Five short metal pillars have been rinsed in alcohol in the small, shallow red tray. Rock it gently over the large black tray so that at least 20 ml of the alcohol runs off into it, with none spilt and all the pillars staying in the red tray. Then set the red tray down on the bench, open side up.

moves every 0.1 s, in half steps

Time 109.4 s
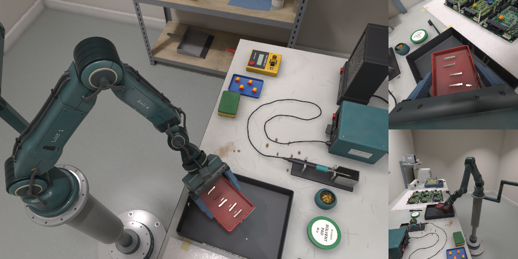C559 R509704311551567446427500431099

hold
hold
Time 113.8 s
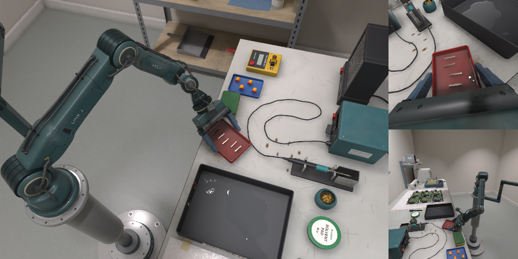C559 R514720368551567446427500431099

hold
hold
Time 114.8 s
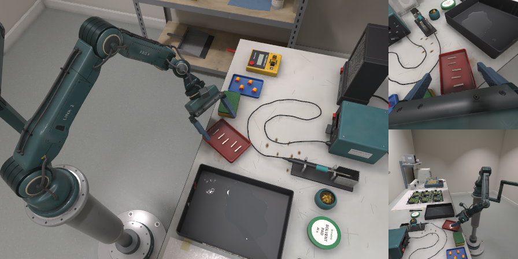C559 R508705374551567446427500431110

R470434531
R476446526
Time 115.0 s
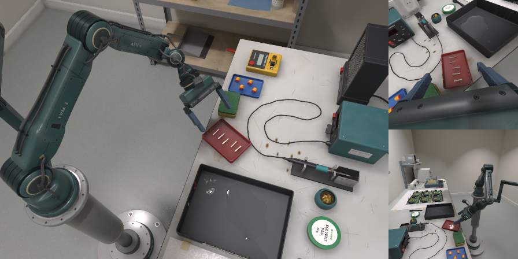C559 R505698378551567446427500431110

R482462520
R488474513
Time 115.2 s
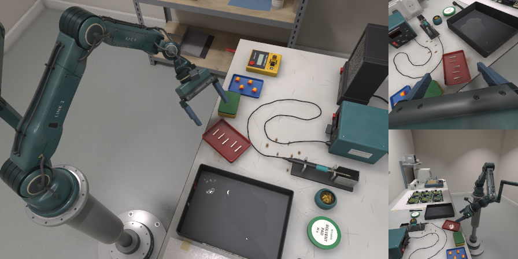C559 R503694380551567446427500431110

R493486508
hold
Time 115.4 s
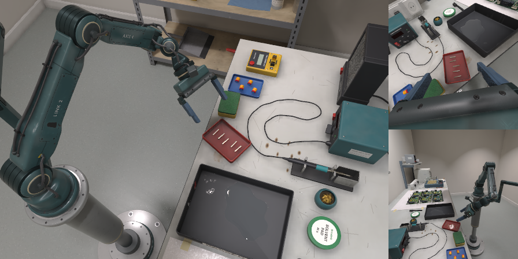C559 R502692381551567446427500431110

hold
hold
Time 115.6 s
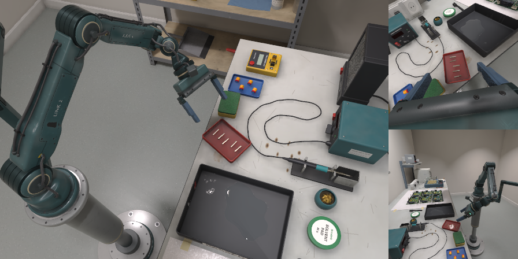C559 R502692381551567446427500431110

hold
hold
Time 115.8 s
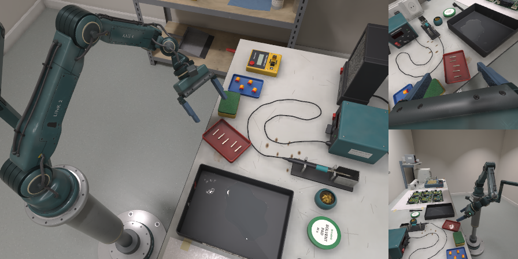C559 R502692381551567446427500431110

hold
hold
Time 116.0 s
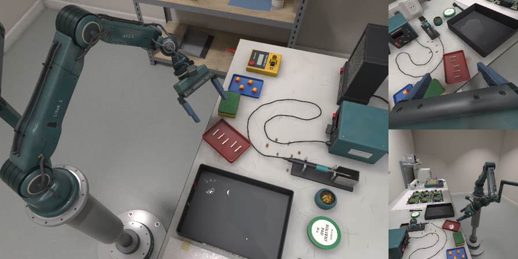C559 R502692381551567446427500431110

hold
hold
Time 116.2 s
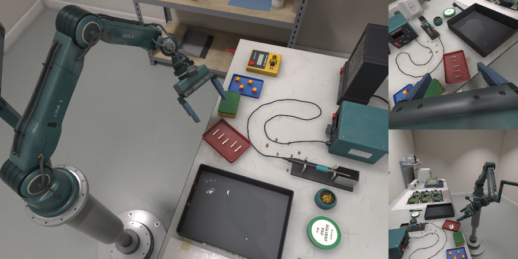C559 R502692381551567446427500431110

hold
hold
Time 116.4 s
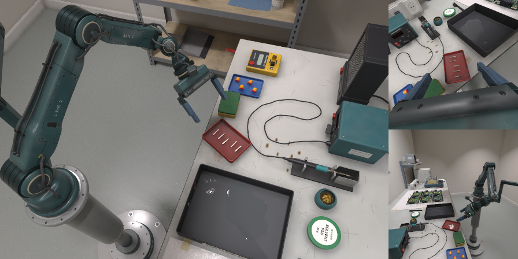C559 R502692381551567446427500431110

hold
hold
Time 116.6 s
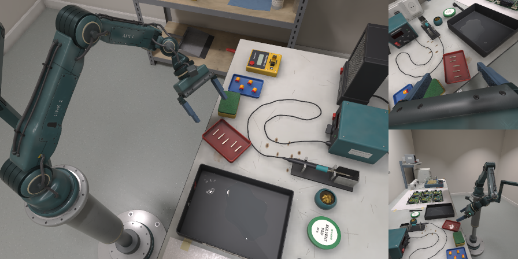C559 R502692381551567446427500431110

hold
hold
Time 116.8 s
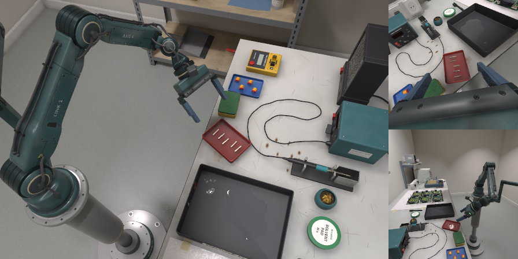C559 R502692381551567446427500431110

done
